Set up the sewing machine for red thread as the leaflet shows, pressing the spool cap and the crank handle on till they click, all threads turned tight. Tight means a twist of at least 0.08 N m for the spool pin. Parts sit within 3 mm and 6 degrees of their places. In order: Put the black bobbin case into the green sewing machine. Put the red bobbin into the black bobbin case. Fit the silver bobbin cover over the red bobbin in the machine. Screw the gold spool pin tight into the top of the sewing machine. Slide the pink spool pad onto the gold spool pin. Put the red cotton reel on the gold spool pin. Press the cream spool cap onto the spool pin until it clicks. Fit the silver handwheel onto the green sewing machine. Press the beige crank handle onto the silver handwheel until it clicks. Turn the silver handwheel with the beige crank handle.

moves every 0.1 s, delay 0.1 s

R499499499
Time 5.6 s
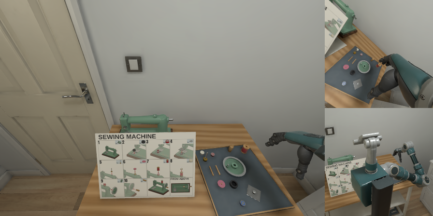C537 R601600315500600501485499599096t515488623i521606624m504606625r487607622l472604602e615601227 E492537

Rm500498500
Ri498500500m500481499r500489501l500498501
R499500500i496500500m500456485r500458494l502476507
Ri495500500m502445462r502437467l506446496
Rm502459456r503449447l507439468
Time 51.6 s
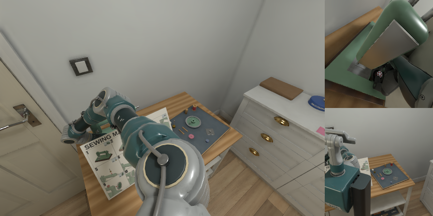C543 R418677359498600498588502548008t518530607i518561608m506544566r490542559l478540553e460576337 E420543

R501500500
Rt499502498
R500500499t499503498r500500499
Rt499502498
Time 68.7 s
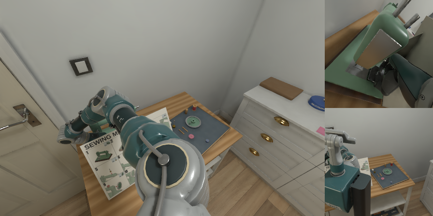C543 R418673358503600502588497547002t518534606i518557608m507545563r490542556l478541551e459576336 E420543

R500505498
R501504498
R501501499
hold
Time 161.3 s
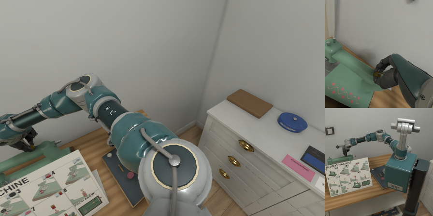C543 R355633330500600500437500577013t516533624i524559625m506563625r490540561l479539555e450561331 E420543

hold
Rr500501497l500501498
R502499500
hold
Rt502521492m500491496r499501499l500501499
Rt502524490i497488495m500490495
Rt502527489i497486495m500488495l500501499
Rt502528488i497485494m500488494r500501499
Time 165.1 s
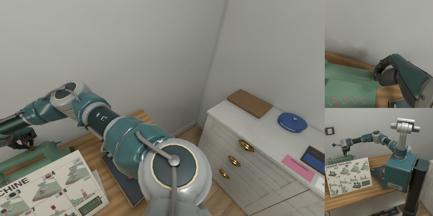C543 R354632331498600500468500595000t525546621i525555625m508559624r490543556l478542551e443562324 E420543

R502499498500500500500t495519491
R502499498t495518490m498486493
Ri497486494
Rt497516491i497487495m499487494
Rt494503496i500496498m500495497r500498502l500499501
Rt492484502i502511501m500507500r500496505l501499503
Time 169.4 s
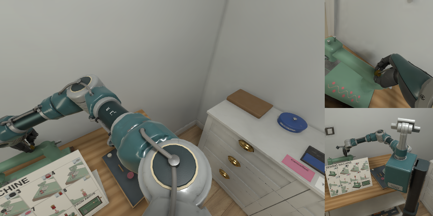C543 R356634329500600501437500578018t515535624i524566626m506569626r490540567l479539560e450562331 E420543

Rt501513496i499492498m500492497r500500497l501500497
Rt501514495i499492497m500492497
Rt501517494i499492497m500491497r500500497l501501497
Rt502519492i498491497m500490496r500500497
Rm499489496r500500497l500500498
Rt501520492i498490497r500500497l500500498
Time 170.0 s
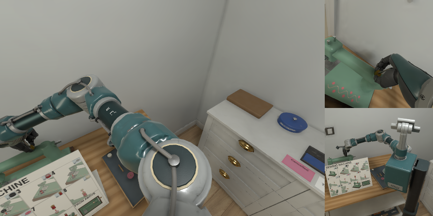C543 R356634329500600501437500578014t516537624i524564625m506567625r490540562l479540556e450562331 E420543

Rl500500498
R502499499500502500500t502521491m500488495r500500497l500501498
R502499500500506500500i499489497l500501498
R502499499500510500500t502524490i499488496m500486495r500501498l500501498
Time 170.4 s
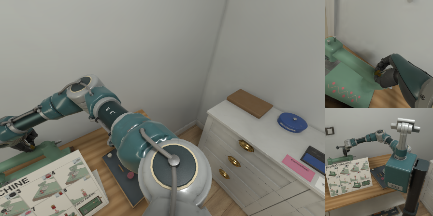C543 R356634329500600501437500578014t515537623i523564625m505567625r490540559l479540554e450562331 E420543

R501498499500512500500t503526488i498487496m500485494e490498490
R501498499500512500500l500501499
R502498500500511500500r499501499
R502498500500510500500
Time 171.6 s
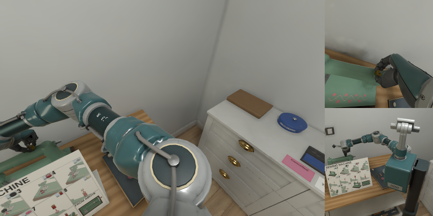C543 R356634329500600500466500594013t512538623i525562625m506568626r490543556l478542551e444562325 E420543

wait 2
Rt505514495i498494498m500491497
Rt498500500i500500501m501500500
Rt498499500i500501500m500501500
Rt499499500i500501500m500502500
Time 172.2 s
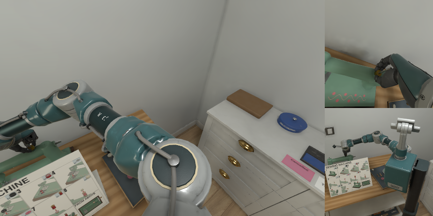C543 R356634329500600501464499593014t514537623i525563625m506568626r490543556l478542551e444562325 E420543

Rt500498500i500502499m499502500
Rt500498500i500502500m500503500
Rt501488500i499508500m500507500r500498504l501498502
Ri499508500m500504500r500499503l500499502
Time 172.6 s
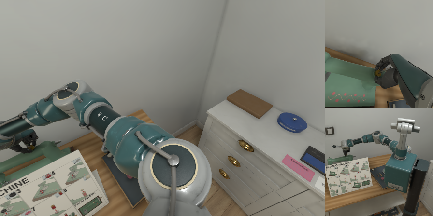C543 R356634329500600500465500594019t513534624i525566625m506571626r490543556l478542551e444562325 E420543

Ri499506500m500501500r500498507l501498506
Rt501496501i499500500m500497500r500500504l500500504
Rm500496500r500500504l500499502
R501499499r500500502l500500502
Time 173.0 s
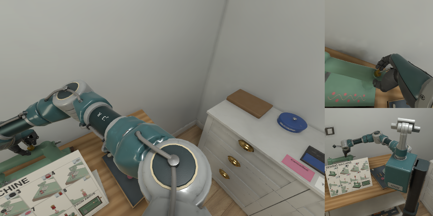C543 R356634329500600500465500594035t514523624i524573625m506574626r490541562l479540556e444562325 E420543

Rt501500500r500500502
hold
Rr500499502l500500502
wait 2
R500499498l501499501
hold
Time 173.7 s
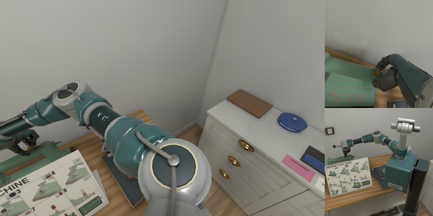C543 R356634329500600500465500594034t515523625i523571625m506571626r490540566l478540559e444562325 E420543

hold
hold
R502499499500497500500t500502500i500498500m500498500
R502498499500494500500t500505499m500497499l500500499
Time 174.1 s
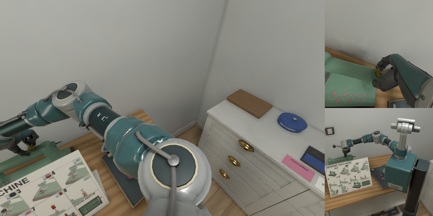C543 R355634329500600500465500594034t515523625i523571625m506571626r490540566l479539560e443563324 E420543

R501498500500490500500t500501500m500499500
R501498500500488500500
R501498501500486500500
R501498501500486500500
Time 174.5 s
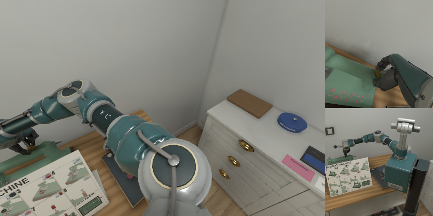C543 R355634330500600500453500588030t515525624i523569625m506570625r490540566l479539559e446562327 E420543

R501498501500487500500
R500498500500490501500
R500498499500494501500
R501499498500496500500
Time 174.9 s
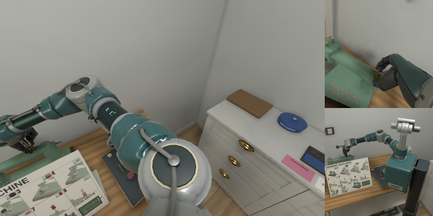C543 R355633330500600500437500578031t515524624i523569625m506570626r490540566l479539559e450562331 E420543

hold
hold
Rt500503500i500497500m500497500
Rt500505500i500495500m500494500
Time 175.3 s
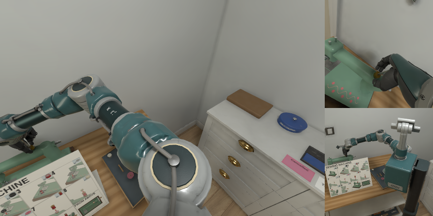C543 R355633330500600500434500575030t515524624i523569625m506570626r490540566l479539559e450562332 E420543

Rt500505500i500495500
Rt500505500i500495500m500494500
Rt500504500i500495500m500494500
Rt500504500i500495500m500499499
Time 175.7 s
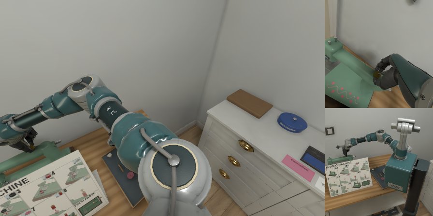C543 R355633330500600500434500576019t515530625i523563625m506564626r490540566l479539559e450562332 E420543

Rt500499500i500495500m500500499
Rt500506498i500497499m500495498
Rt501517494i499493497m500489496r500500498l500501498
Rt502523492i498490496m499486495r500500497l501500497
Rr500500497l501500497
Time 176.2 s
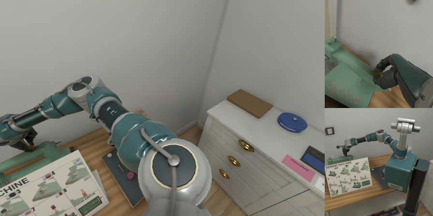C543 R355633330500600500435500576014t516532624i524560625m507562626r490540565l479539558e450562332 E420543

Rr500500497l501500498
Rr500500497l500500498
Rr500500497l500500498
hold
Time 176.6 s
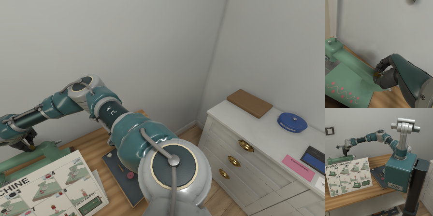C543 R355633330500600500434500576013t516533624i524559625m505562626r490540561l479539555e450562332 E420543

R501499499500501500500r500500497l500501498
R501499499500505500500e495497495
R501499499500509500500
R501499499500512500500t501522491i498490496m500487494r500501498l500501498
R502499499500512500500t502525490i498489496m500485493
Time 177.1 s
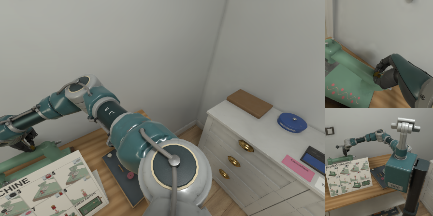C543 R355633330500600500438500579013t515532624i524559625m505562626r491540558l479540553e449561330 E420543

R502499499500511500500t504528488i498488495m500484492
R502499499501510500500t505529488m500483492r499502499l500501499
R502498499501509500500
R502498499500507500500m499482492
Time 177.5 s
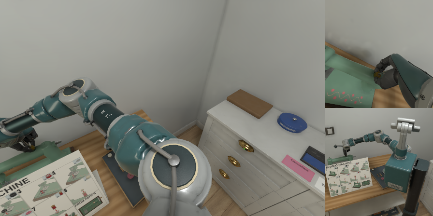C543 R355634330500600500453500588013t513533624i524558625m507562626r490541556l478541551e446562327 E420543

R502499499500505500500
R502499499500504500500
R502498499500503500500t508529487r500501500
R502498499500503500500
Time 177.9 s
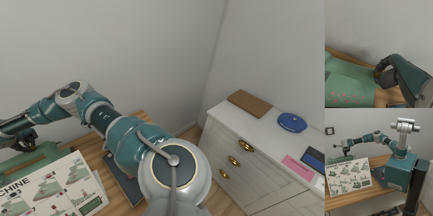C543 R355634330500600500461500592013t512533624i524558624m507563626r490542556l478542551e445562326 E420543

hold
R502499499500502500500
R502499499500503500500
R502498499500503500500t509529488m498481491
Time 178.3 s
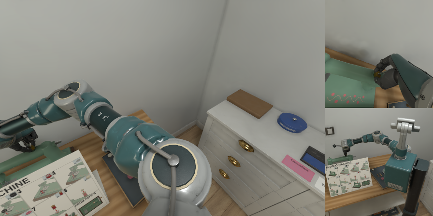C543 R355634330500600500463500593012t512533624i524558624m507563626r490543556l478542551e444563325 E420543

R501499499500500500500
hold
Rt510529487i497488495
hold
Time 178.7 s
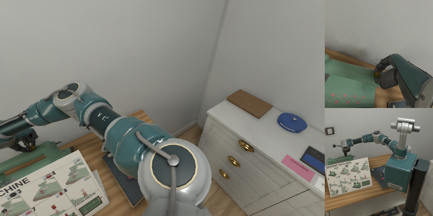C543 R355634330500600500465499593012t513533624i524558624m507563626r490543556l478542551e444563325 E420543

hold
Rt508525490i497490496m498484492
Rt497509498i499496499m499493498
Rt489487505i501503501m501502501
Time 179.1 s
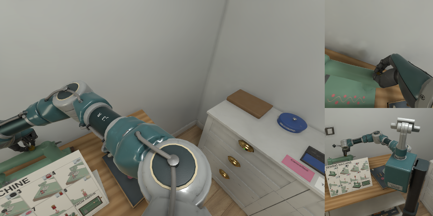C543 R355634331500600501464499593000t526546619i523555624m506561625r490543556l478542551e444563324 E420543

Rt488485504i501503500m501504501
Rt488485503i501504500m501504500
R504502498t491488502i501504500m500503499
Rt494492500i500505500m500503499
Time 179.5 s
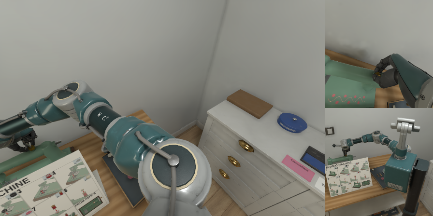C543 R355633330500600500465499594014t519534623i524559624m507565627r490543556l478542551e444563325 E420543

Rt497490501i500510501m500507500r500500503l500499501
Rt499493501i499510501m500505500r500499504l501498505
Rt501496501i499506501r500498507l500498504
Rr500499504l501499506
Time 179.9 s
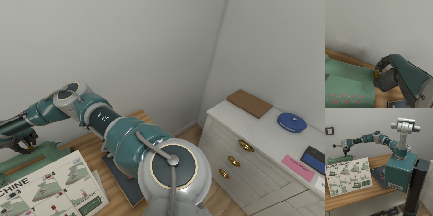C543 R355634330500600500465500594032t514523624i525569625m507571626r490543558l478541552e444563325 E420543

Rr500500503
Rr500500502l501499504
Rm499499500r500500502l500500502
hold
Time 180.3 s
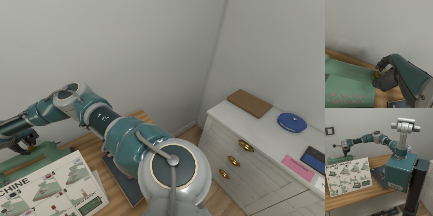C543 R355634330500600500465500594034t515522625i524571625m507571626r490541564l479539559e444563325 E420543

R501498499t500499500i500501500m500501500r500499501
R501491499t500494500i500507500m500507500r500499501
R501480499
R502467498
R505457498r500500501
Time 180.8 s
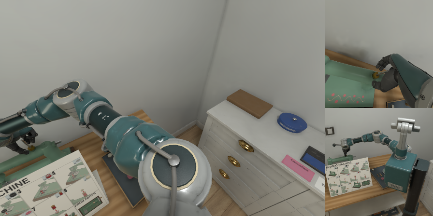C543 R355630330500600500464500593043t515518625i524576626m506576626r490541565l479539559e444561325 E420543

R512453497500499500500
R522454496500498500500e517476517
R534463495500498500500e526480523
R545474494500498499500e533485526
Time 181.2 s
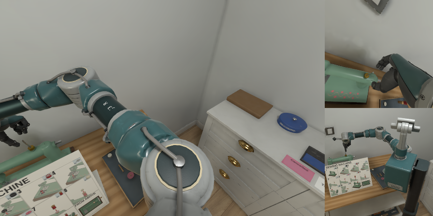C543 R360611329499600500463499593047t515516625i524578625m506578626r490540566l479539559e449552331 E420543

R551486494500497499500
R553493493500497499500
R553500493500497499500
R553506493499497499500
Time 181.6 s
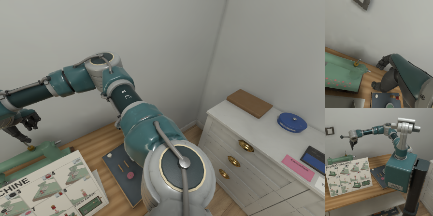C543 R379604327499600501460499591047t515516625i524578625m506578626r490541566l479539559e464548342 E420543

R553512494499497499500e540506518
R552515494500498499500e538506515
R551519494500498499500e537508512
R549523494500498499500e539511512
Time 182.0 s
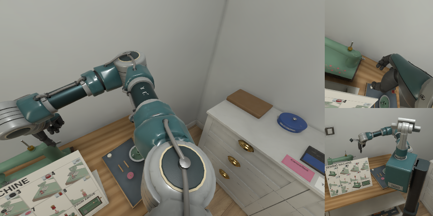C543 R401608325499600501456499590047t515516625i524578625m506578626r490541566l479539559e481551350 E420543

R547525495499497500500e539511508
R546527495
R544530495500498499500
R542532495500498499500
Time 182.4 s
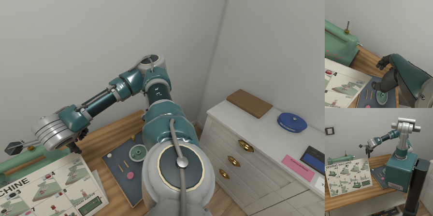C543 R421618324499600500453499588047t515516625i524578625m506578626r490541566l479539559e496555354 E420543

R541534496500498500500
R540536496500497500500
R537538496
R535539495500498500500
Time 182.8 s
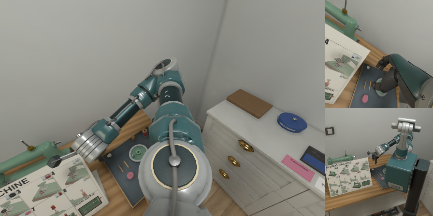C543 R436631323499600501450499587047t515516625i524578625m506578626r490541566l479539559e509559355 E420543

R532541495500498500500
R531543495500498500500
R528545496500498500500
R525545496500498500500
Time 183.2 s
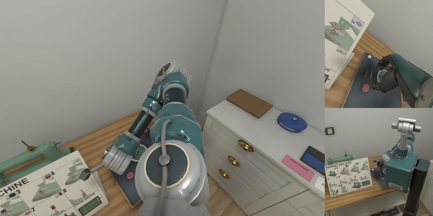C543 R452651321500600501447499585047t515516625i524578625m506578626r490541566l479539559e511562354 E420543

R517542496
R510535498e487517498
R505524499e495514498
R503514499
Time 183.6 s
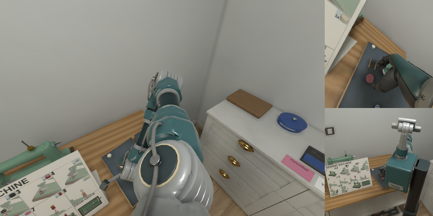C543 R459667320499600500445499584047t515516625i524578625m506578626r490541566l479539559e505568354 E420543

R500506499500500500500
hold
hold
hold
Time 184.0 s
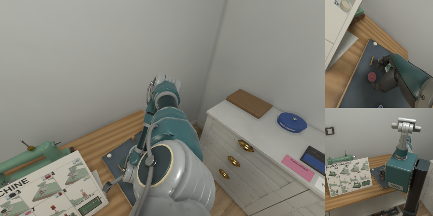C543 R460673320500600500446500584047t515516625i524578625m506578626r490541566l479539559e504571353 E420543

hold
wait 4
R500506498
R500513497
R500517497
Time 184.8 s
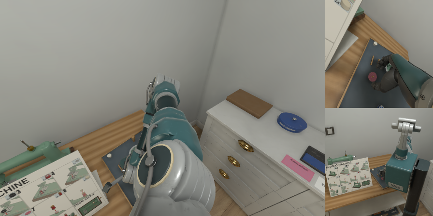C543 R460674320500600500446500584047t515516625i524578625m506578626r490541566l479539559e503572353 E420543

R501517498
R501513498
R501508499500499500500
hold
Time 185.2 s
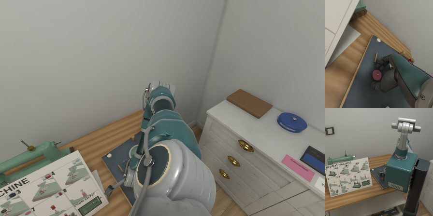C543 R460681320500600500445500584047t515516625i524578625m506578626r490541566l479539559e500576352 E420543

hold
hold
R500500499
R500501499
hold
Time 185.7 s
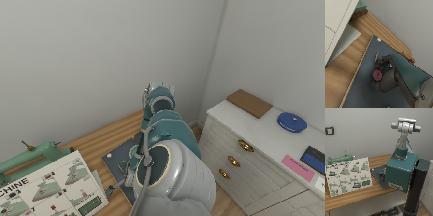C543 R460682320500600500445500583047t515516625i524578625m506578626r490541566l479539559e499577352 E420543

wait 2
Rt500506500i500495500m500494500
hold
Rt500506500i500495500m500494500
Rt500505500i500495500m500494500
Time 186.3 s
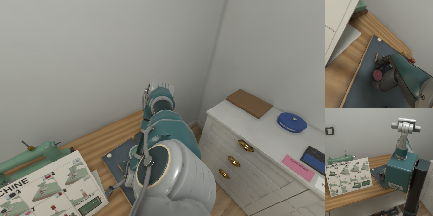C543 R460682320500600500445500583039t515520625i524574626m506573626r490541566l479539559e499577352 E420543

R501500499t500505500i500495500m500494500
Rt500505500i500495500m500494500
Rt500502500i500495500m500497500
R500500499t500500499i500495500m500499499
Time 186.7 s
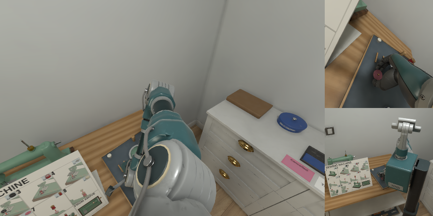C543 R460682320500600500445500583028t515525625i524568626m506567626r490541566l479539559e499577352 E420543

Ri500494500
Rt500503499i500499499m500498499
Rt501509499i500499499m500496499r500500499
Rt501513498i499497499m500494499r500500497l500500498
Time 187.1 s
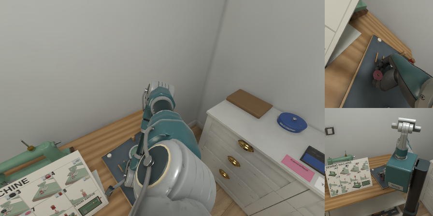C543 R460682320500600500445500583027t515523624i524564626m506567625r490541566l479539559e499577352 E420543

Rt501514497i499495499m500493498l501500497
Ri499494498r500500497
Rt500511498i500495499m500497499r500500497l501501498
Rr500500497l501500498
